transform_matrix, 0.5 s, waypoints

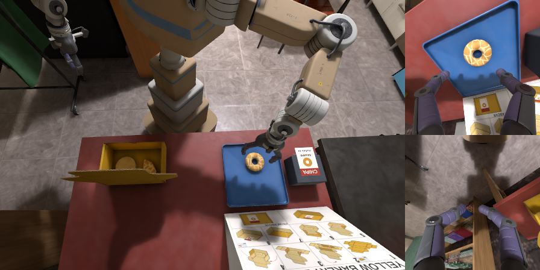R 391 -112 188, 26 0 -97, 0 100 0, 23, tips 0 -20 146, 0 19 146. L 139 626 102, 16 6 -99, -44 90 -2, 91, tips 0 55 146, 0 -53 147. Base. Camera 450 579 800, -30 -22 -93, -68 73 5
right matrix: -0.966 0.003 0.259 0.391 0.002 1.000 -0.003 -0.112 -0.259 -0.002 -0.966 0.188; gripper: 0.023; thumb: 0.000 -0.020 0.146; index: 0.000 0.019 0.146
left matrix: -0.884 -0.439 0.158 0.139 -0.435 0.898 0.060 0.626 -0.168 -0.015 -0.986 0.102; gripper: 0.091; thumb: 0.000 0.055 0.146; index: 0.000 -0.053 0.147
base: 0.000 0.000 0.000

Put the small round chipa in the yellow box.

right index: 0.000 0.020 0.146
left matrix: -0.887 -0.435 0.154 0.131 -0.429 0.900 0.074 0.635 -0.171 -0.001 -0.985 0.084; gripper: 0.094; index: 0.000 -0.055 0.147
